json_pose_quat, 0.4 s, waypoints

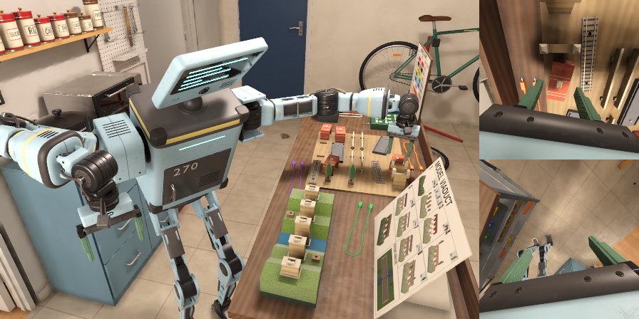R 411 -369 216, 0 0 -100, 0 -100 0, 110. L 389 769 93, -1 0 -100, -89 -46 1, 61. Base. Camera 1127 -441 788, -75 45 -48, 54 84 -5
{"right": {"position": [0.411, -0.369, 0.216], "rotation": [0.001, -1.000, 0.001, 0.001], "gripper": 0.110}, "left": {"position": [0.389, 0.769, 0.093], "rotation": [0.003, 0.855, -0.518, -0.005], "gripper": 0.061}, "base": [0.000, 0.000, 0.000]}

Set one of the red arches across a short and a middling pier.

{"left": {"position": [0.388, 0.770, 0.050], "rotation": [-0.001, 0.855, -0.518, -0.001]}}
